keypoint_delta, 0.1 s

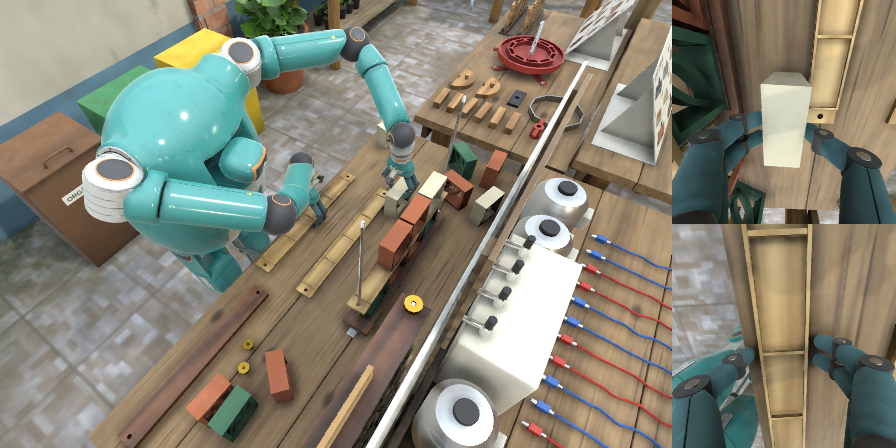R -115 1030 821, 2 100 -2, 82 -3 -57, 65, tips 0 -42 145, 12 41 146, -12 41 147. L 184 951 862, 7 100 5, -80 3 60, 38, tips 0 28 145, 12 -28 147, -12 -27 146. Base. Camera 1049, -2 80 60, 100 3 0

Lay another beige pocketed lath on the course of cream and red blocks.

R500500500496500503504500497t500500500i500500500m500501500 L500476498510500491490500513t500477492i500518495m500518495 B500500500
